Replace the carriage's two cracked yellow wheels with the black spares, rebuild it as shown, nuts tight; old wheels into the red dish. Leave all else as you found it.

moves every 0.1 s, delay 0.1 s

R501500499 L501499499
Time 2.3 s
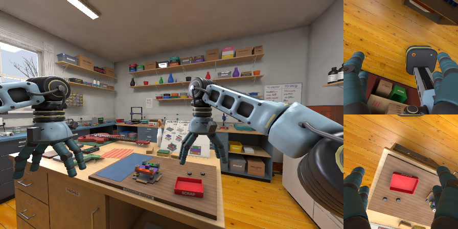C501 R525538342500600500400500491112t519434631i519566631m481566631r481434631e559520283 L419541325500600500600500509111t519566631i519434631m481434631r481566631e412517255 E496502

E499510
E495534
E490567
E485598
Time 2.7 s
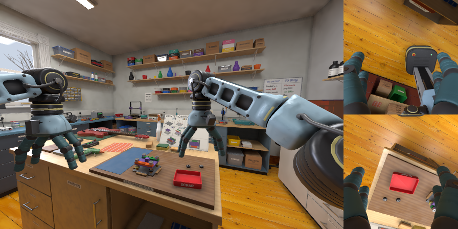C506 R524536342500600500401500490112t519434631i519566631m481566631r481434631e558518284 L418539324500600500599500510111t519566631i519434631m481434631r481566631e412515254 E496507

E483616
E483617
E485601
E490570
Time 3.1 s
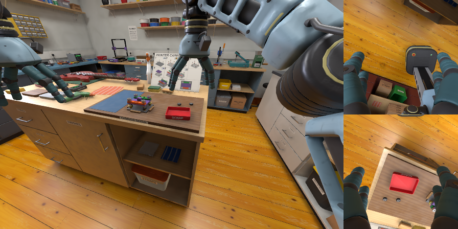C534 R516525344500600500401500483112t519434631i519566631m481566631r481434631e554507289 L411527319500600500599500517111t519566631i519434631m481434631r481566631e410504249 E492535

hold
hold
hold
hold
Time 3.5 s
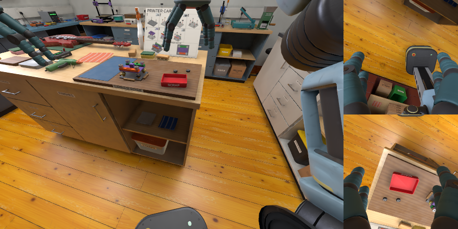C544 R513521346500600500402500481112t519434631i519566631m481566631r481434631e553503292 L409524319500600500598500519111t519566631i519434631m481434631r481566631e409500249 E490545

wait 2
R501499498t500501500i500499500m500499500r500501500
R501498498t500512500i500488500m500488500r500512500
R501497498
R501497499t500511499i500489499m500489499r500511499
R501498499t500511499i500490499m500490499r500510499e496499498
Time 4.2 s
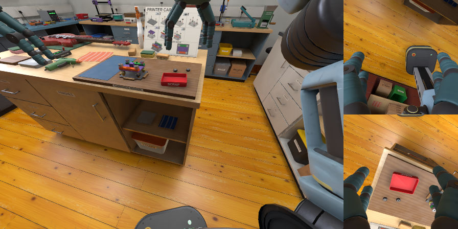C544 R513520346500600500402500481094t519445631i519555632m481555632r481445632e552503292 L409524319500600500598500519111t519566631i519434631m481434631r481566631e409500249 E490545

Rt500512500i500489500m500489500r500511500e497499498
Rt500513500i500488500m500488500r500512500
Rt500513500i500488500m500488500r500512500
Rt500512500i500488500m500488500r500512500
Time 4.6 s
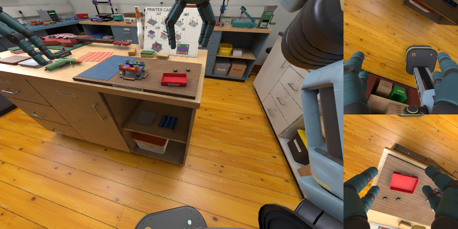C544 R513520346500600500402500481070t519458631i519545631m481545631r481455631e552502291 L409524319500600500598500519111t519566631i519434631m481434631r481566631e409500249 E490545

Rt500512500i500488500m500488500r500512500
Rt500510500i500488500m500488500r500512500
Rt500505500i500489500m500489500r500511500
R502500498t500503500i500495500m500495500r500505500
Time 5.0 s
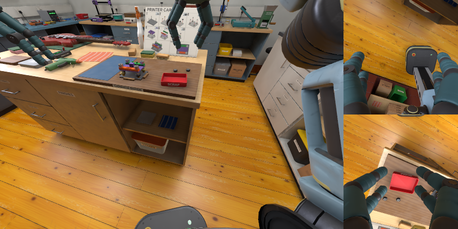C544 R513520346500600500402500481039t519474631i519529631m481529631r481471631e552502291 L409524319500600500598500519111t519566631i519434631m481434631r481566631e409500249 E490545

Rt500504499i500495499m500495499r500505499
R502500498t500513497i500483495m500483495r500517495
Rt500504499i500492498m500492498r500508498
R501500498t500496501i500503501m500503501r500497501
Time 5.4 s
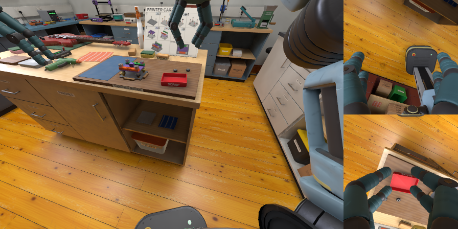C544 R513520346500600500402500481018t519483629i519517629m481517629r481483629e552502291 L409524319500600500598500519111t519566631i519434631m481434631r481566631e409500249 E490545

Rt500493502
hold
R501499499
R501496499e499498501 L501496499e501497501
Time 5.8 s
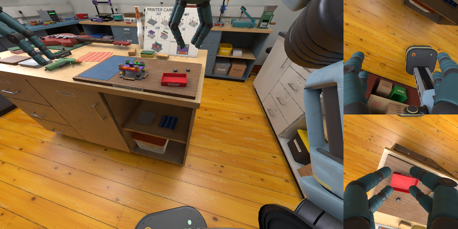C544 R513520346500600500402500481030t519477631i519523631m481523631r481477631e552502291 L409524319500600500598500519111t519566631i519434631m481434631r481566631e409500249 E490545

R501492499e499493501 L501491499e501492501
R501486498e500486500 L501485499e500486501
R501480498e499481500 L501480498e500481501
R501475498e498477501 L501475498e500477502
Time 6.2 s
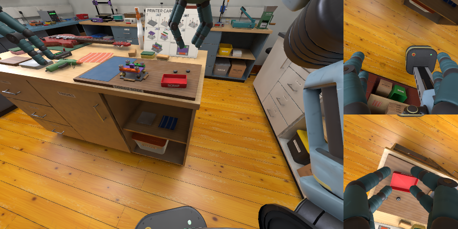C544 R513520346500600500402500481031t519477631i519524631m481524631r481476631e552501291 L409524319500600500598500519111t519566631i519434631m481434631r481566631e409499249 E490545

R501471499e495476502 L501470499e502474503
R501466499e489474500 L501466499e504472505
R501466499e490473499 L501466499e504472504
R501469499e494473500 L501468499e502472503
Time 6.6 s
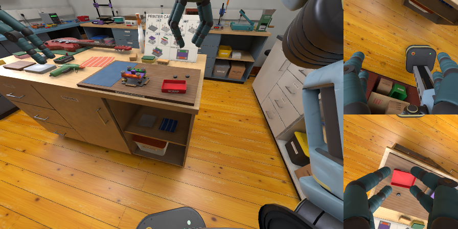C544 R513519346500600500402500481031t519477631i519524631m481524631r481476631e550501291 L409522319500600500598500519111t519566631i519434631m481434631r481566631e410498249 E490545

R501472498e499473501 L501471499e501472502
R501472499e499474502 L501472499e501473502
R501472499e498473501 L501471499e501472502
R501471499e497473501 L501470499e501472502
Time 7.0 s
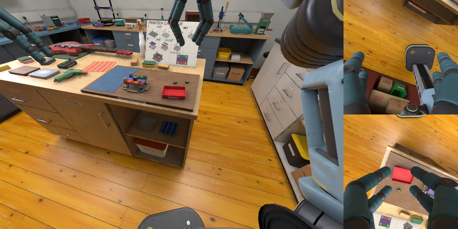C544 R513519346500600500402500481031t519477631i519524631m481524631r481476631e550501291 L409522319500600500598500519111t519566631i519434631m481434631r481566631e410498249 E490545

R501470498e497472500 L501470498e501472502
R501472498e500473501 L501472499e500472501
R502471499e499473501 L501471499e501472502
R502473499e502474503 L501472499e500472501
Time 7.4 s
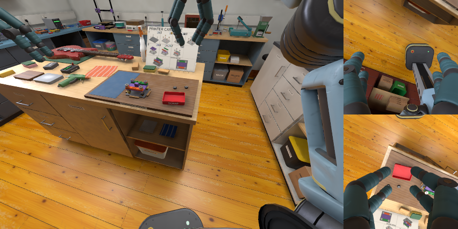C544 R513519346500600500402500481031t519477631i519524631m481524631r481476631e550501290 L409522319500600500598500519111t519566631i519434631m481434631r481566631e410498249 E490545

R502472499e499473502 L501471499e500472502
R501471498e498473501 L501471499e501472502
R501472498e499473502 L501472498e500472502
R501472498e499474501 L501472498e501473502
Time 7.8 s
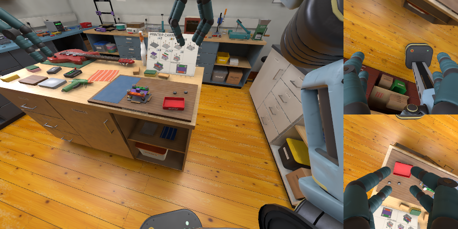C544 R513519346500600500402500481031t519477631i519524631m481524631r481476631e550502290 L409522319500600500598500519111t519566631i519434631m481434631r481566631e410499249 E490545

R501472499e497474501 L501471498e501473502
R501472499e498474501 L501471499e501473502
R501472498e500474502 L501472499e500473502
R501472498e499473501 L501472499e501473502
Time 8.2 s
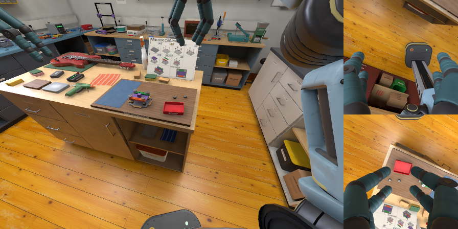C544 R513519346500600500402500481031t519477631i519524631m481524631r481476631e550501290 L409522319500600500598500519111t519566631i519434631m481434631r481566631e410498249 E490545

R501472498e498474501 L501472499e501473502
R501472498e499474502 L502472499e501473502
R501472498e498474501 L501471498e501473502
R502473499e500475502 L501472498e500473502
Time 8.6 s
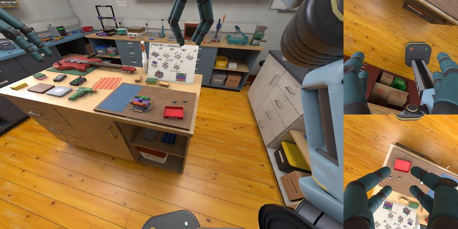C544 R513519346500600500402500481031t519477631i519524631m481524631r481476631e550501290 L409522319500600500598500519111t519566631i519434631m481434631r481566631e410498249 E490545

R502474499e502475503 L501473498e500473501
R502476499e505474503 L501476499e499473500
R502480498e506475502 L502480499e498476500
R501485498e504481501 L502485499e499482501
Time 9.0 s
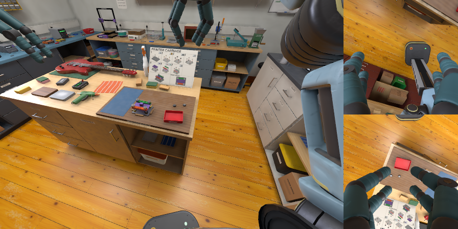C544 R513519346500600500402500481031t519477631i519524631m481524631r481476631e552501291 L409523319500600500598500519111t519566631i519434631m481434631r481566631e410499249 E490545

R501491498e501490501 L501490499e500490501
hold
hold
hold
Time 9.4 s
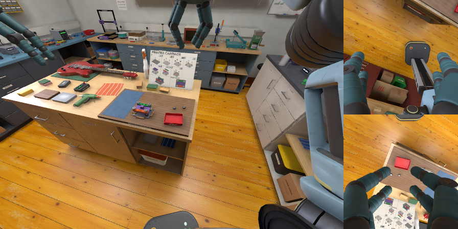C544 R513520346500600500402500481031t519477631i519524631m481524631r481476631e553502291 L409524319500600500598500519111t519566631i519434631m481434631r481566631e409500248 E490545

hold
R502500498
R503505500499499500500
R505516504497498499500
R508534508495495499500e513512514
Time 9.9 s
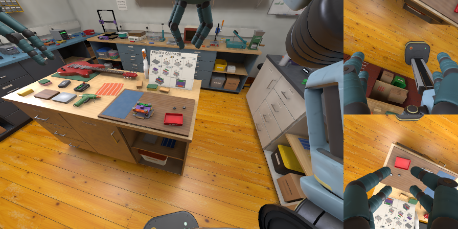C544 R513521346500600500402500481031t519477631i519524631m481524631r481476631e553502291 L409524319500600500598500519111t519566631i519434631m481434631r481566631e409500248 E490545

R510553511493492498500e522520521
R513571511491487499500e531528526
R515584507490483500500e538536529
R515594500491480501500e545545528
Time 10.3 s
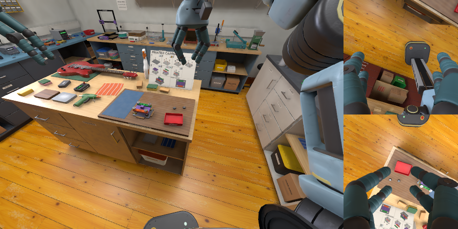C544 R516536349503600492404500473031t519477631i519524631m481524631r481476631e559507297 L409524319500600500598500519111t519566631i519434631m481434631r481566631e410500249 E490545

R515597490494477504500e551552525
R513595481498475507500e556558518
R512587473502474511500e560562509
R512576467506474513500e559562500
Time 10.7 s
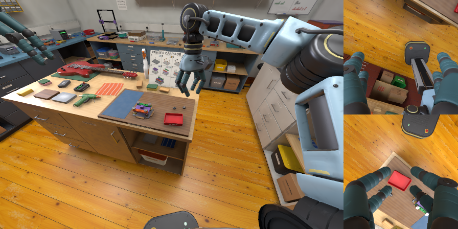C544 R521571347502599485415494447031t519477631i519524631m481524631r481476631e580528306 L409523319500600500598500519111t519566631i519434631m481434631r481566631e409500248 E490545

R511563463510476515500e559558489
R510550461513478515500e555555481
R509537462515481514500e551546474
R509526464516483512500e544537471
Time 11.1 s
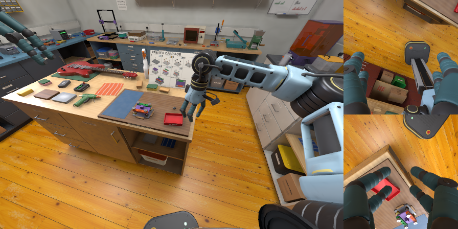C544 R524593336489599495435489425031t519477631i519524631m481524631r481476631e599546301 L409524319500600500598500519111t519566631i519434631m481434631r481566631e409500248 E490545

R508517467516486510500e537528470 Le502501503
R506510471514488508500e529521472
R504506477511491506500e521513478
R503503484507494504500e513507485
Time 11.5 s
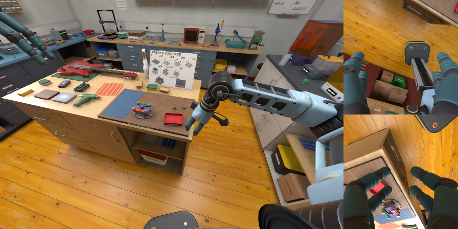C544 R526598327477597510448497415031t519477631i519524631m481524631r481476631e610554292 L409524319500600500598500519111t519566631i519434631m481434631r481566631e409500249 E490545

R501501491504497502500e507504492
R501500495
hold
hold
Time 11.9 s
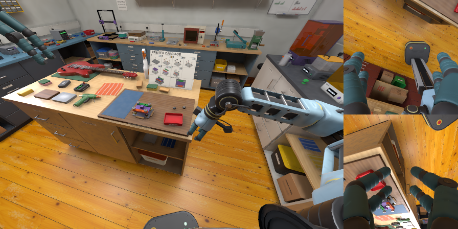C544 R527599324474596514451500413031t519477631i519524631m481524631r481476631e612554290 L409523319500600500598500519111t519566631i519434631m481434631r481566631e409500249 E490545

hold
hold
hold
R499499499
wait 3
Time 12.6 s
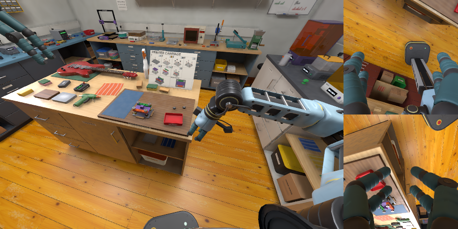C544 R527599324474596514451500413031t519477631i519524631m481524631r481476631e612554290 L409523319500600500598500519111t519566631i519434631m481434631r481566631e409500249 E490545

R500499499
B502502499
B506507496
B510514492
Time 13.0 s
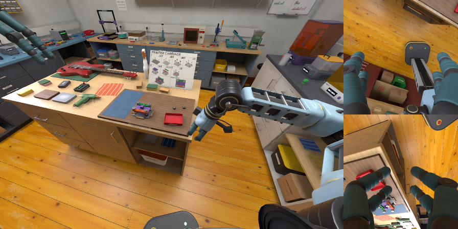C544 R526598324474596514451500413031t519477631i519524631m481524631r481476631e612555290 L409523319500600500598500519111t519566631i519434631m481434631r481566631e409500249 E490545

B515520489
B520526486
B524531483
B527536480
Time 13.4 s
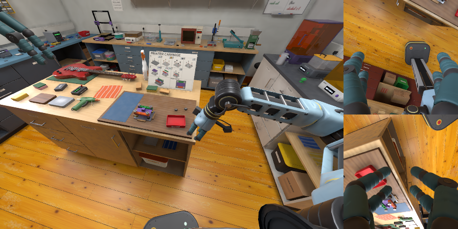C544 R526599324474596514451500413031t519477631i519524631m481524631r481476631e613555291 L408523319500600500598500519111t519566631i519434631m481434631r481566631e411500248 E490545

B531540478
B535544476
B537548474
B539551472
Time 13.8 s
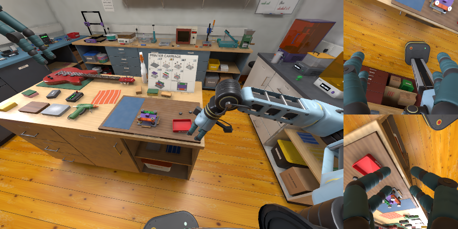C544 R526598324474596514451500413031t519477631i519524631m481524631r481476631e614555290 L409523319500600500598500519111t519566631i519434631m481434631r481566631e412500247 E490545

B541553471
B543554470
B543555469
B543555469
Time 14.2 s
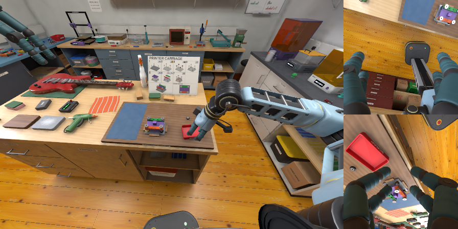C544 R527598324474596514451500413031t519477631i519524631m481524631r481476631e615555290 L409523319500600500598500519111t519566631i519434631m481434631r481566631e413500246 E490545

B543554470
B542553471
B540551471
B538549473
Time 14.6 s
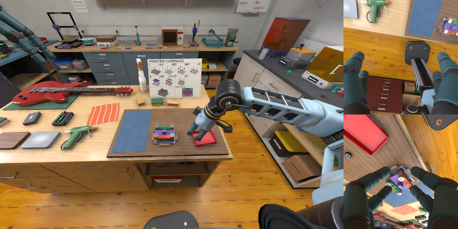C544 R527598324474596514451500413031t519477631i519524631m481524631r481476631e615554290 L409523319500600500598500519111t519566631i519434631m481434631r481566631e413500246 E490545

B536546475
B533542477
B529537479
L503499498 B525532482
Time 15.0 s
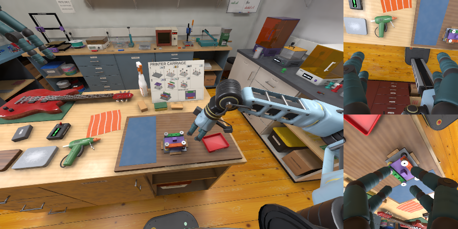C544 R527598323475596514451500413031t519477631i519524631m481524631r481476631e613554290 L409523319500600500598500519111t519566631i519434631m481434631r481566631e410499248 E490545

B521528485
B517522488
B512516491
B507510494
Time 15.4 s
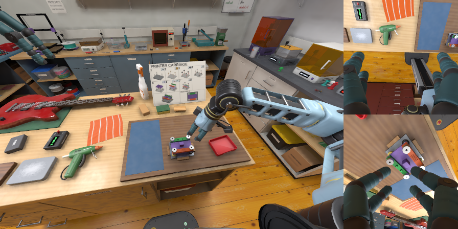C544 R527598323475596514451500413031t519477631i519524631m481524631r481476631e613554289 L409523318500600500598500519111t519566631i519434631m481434631r481566631e410499248 E490545

hold
hold
hold
hold
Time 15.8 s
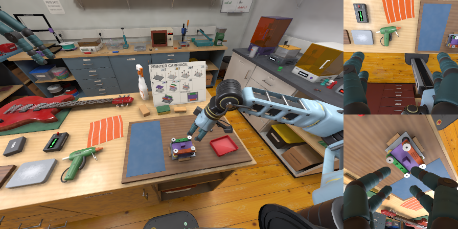C544 R527598323474596514451500413031t519477631i519524631m481524631r481476631e612554290 L409523318500600500598500519111t519566631i519434631m481434631r481566631e409499248 E490545

hold
hold
hold
hold
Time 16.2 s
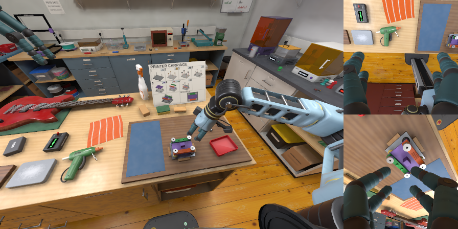C544 R527599324474596514451500413031t519477631i519524631m481524631r481476631e613554290 L409523319500600500598500519111t519566631i519434631m481434631r481566631e410500249 E490545

hold
R496502494500497500500
R491508490500493500500
R490524488500487500500
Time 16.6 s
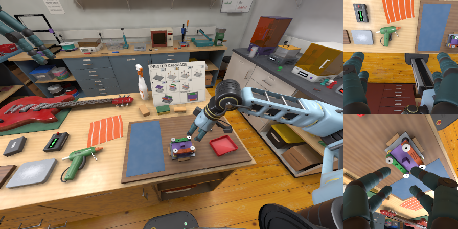C544 R525599323474596513454500411031t519477631i519524631m481524631r481476631e612555291 L409523319500600500598500519111t519566631i519434631m481434631r481566631e409500249 E490545

R491539489501481500500
R495550491501478500500
R498552494500478500500
R500545496500484500500
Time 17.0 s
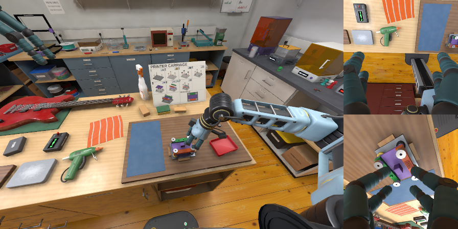C544 R523614320472596507475500403031t519477631i519524631m481524631r481476631e611560291 L409523319500600500598500519111t519566631i519434631m481434631r481566631e409500249 E490545

R500535498
R500521498
hold
hold
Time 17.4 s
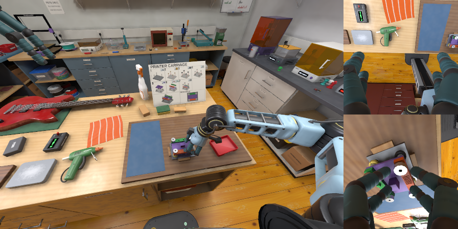C544 R523622319471596505482500402031t519477631i519524631m481524631r481476631e611563291 L409523319500600500598500519111t519566631i519434631m481434631r481566631e409500249 E490545

hold
hold
R500500499500501500500t500506500i500494500m500494500r500506500
R500500500500503500500i500495500m500495500r500505500
Rt500509497i500486496m500486496r500514496
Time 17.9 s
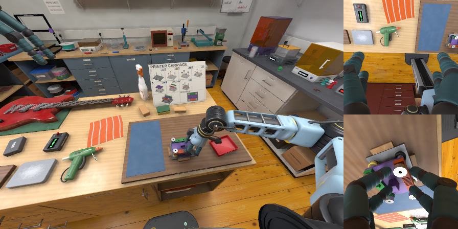C544 R523623319471596505482500402025t519480631i519521631m481521631r481479631e611563291 L409523319500600500598500519111t519566631i519434631m481434631r481566631e409500249 E490545

Rt500504500i500496500m500496500r500504500
R500500499t500499501i500499501m500497501r500503501
Rt500498501i500502501m500499502r500501502
R500501499t500503499i500496499m500498500r500502500
R500502499500496500500t500517493i500477489m500479489r500521489
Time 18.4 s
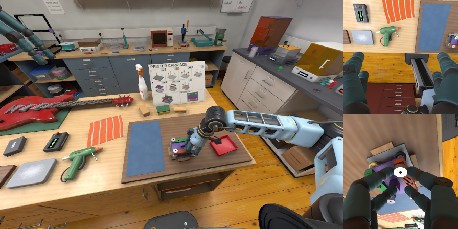C544 R523623320471596506480500402020t519482631i519518631m481514631r481486631e611563291 L409523319500600500598500519111t519566631i519434631m481434631r481566631e409500249 E490545

R500501496500476500500t500528486i500462476m500465476r500535476
R500500494500457500500t500531481i500456467m500463470r500537470
R501500494501459500500t500530482i500457468m500468474r500532474e495497506
hold
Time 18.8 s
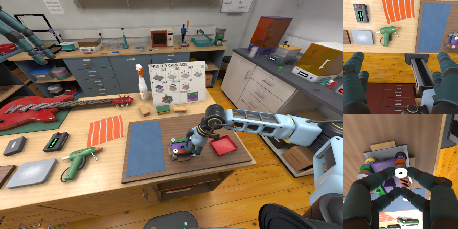C544 R523623318471596498508500400013t519486630i519515630m481505627r481495627e610563291 L409523319500600500598500519111t519566631i519434631m481434631r481566631e410500249 E490545

Rt499529483
R501500498500496500500
hold
hold
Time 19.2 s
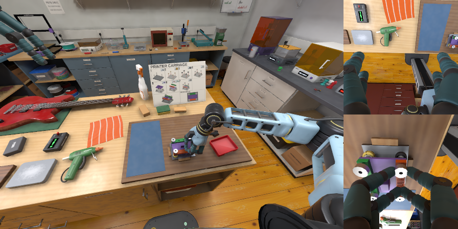C544 R523624318472596494523500403013t519486630i519515630m481505627r481495627e609563292 L409523319500600500598500519111t519566631i519434631m481434631r481566631e410500248 E490545

hold
R501499496500477500500t500525487i500462475m500473481r500527481
R503499494500453500500t500521490i500466480m500478485r500522485
R504499493500436500500t500519491i500470483m500481488r500519488
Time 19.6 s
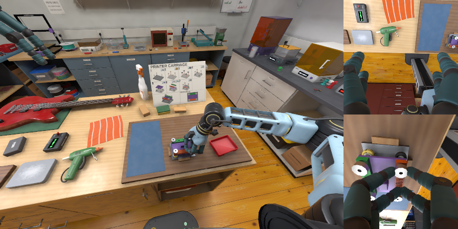C544 R524624317474596488542500409014t519486630i519515630m481505627r481495627e608563294 L409523319500600500598500519111t519566631i519434631m481434631r481566631e410500249 E490545

R506499493500429500500t499517493i500472486m500483491r500517491
R507499494500427500500t499516494i500474487m500485492r500515492
R508499495500426500500t500515494i501475488m500486492r500514492
R508499497500426500500t500515494i501477489m500487493r500513493e475498519
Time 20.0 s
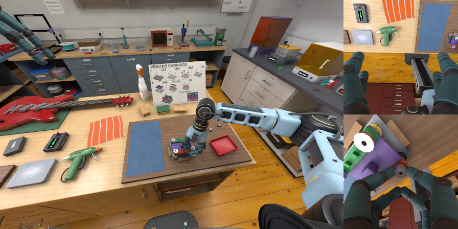C544 R526623315488596474591500459014t518485630i519515630m481505627r481495627e603564298 L409523319500600500598500519111t519566631i519434631m481434631r481566631e410500248 E490545

R508499499500426500500t500514494m500488493r500512493e475496518
R508499501500426500500i500478490m500488494r500512494e476495516
R508499502500426500500t500514495e479496513
R507499504500426500500m500489494r500511494e482494511
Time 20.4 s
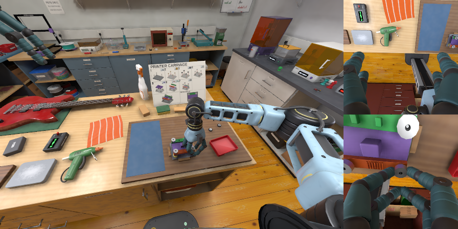C544 R529623315512596474592500540014t518485630i519515630m481506628r481494628e595563303 L409523319500600500598500519111t519566631i519434631m481434631r481566631e410500249 E490545

R506499505500425500500t500513495i500479490
R504499506500425499500
R503499507500426499500
R501499507500426499500
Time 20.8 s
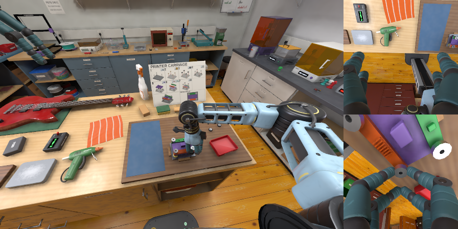C544 R531623318528596495520500598015t518485630i519516630m481506628r481494628e590560307 L409523319500600500598500519111t519566631i519434631m481434631r481566631e410499249 E490545

R499499507500426500500
R497499507500426500500
R496499506500426500500
R494499505500426499500
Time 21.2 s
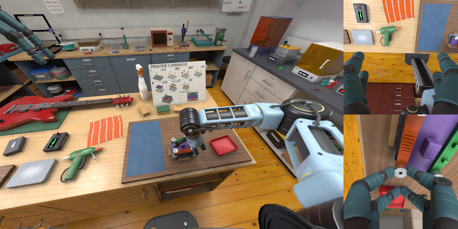C544 R531623321525596515449500586015t518485630i519516630m481506628r481494628e592558306 L409523319500600500598500519111t519566631i519434631m481434631r481566631e410499249 E490545

R494499504500430499500e519489489
R495499502500449499500
hold
R499499499500489500500
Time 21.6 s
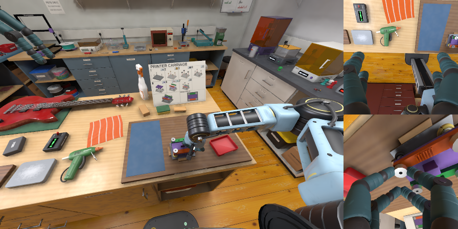C544 R528623323509596528405500530015t518485630i519516630m481506628r481494628e598555303 L409523319500600500598500519111t519566631i519434631m481434631r481566631e410499249 E490545

hold
hold
hold
R500499499500502500500t500507498i500489496m500495498r500505498
R501498499500507500500t500499500i500499500m500499500r500499500
